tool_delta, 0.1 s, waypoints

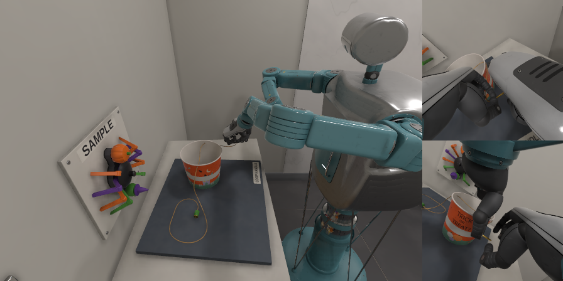R 72 518 804, -38 92 -15, -93 -36 12, 18, tips 17 24 106, 17 70 107, 7 44 74. L 73 522 776, 20 95 23, 98 -18 -12, 0, tips 18 -38 106, 20 -51 108, 6 -44 65. Base. Camera 686, -4 54 84, 100 7 0

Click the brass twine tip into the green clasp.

R489508478506496501499t500500500i500500501m500500500 L474502495t500498499i500503498m500500500 B500500500
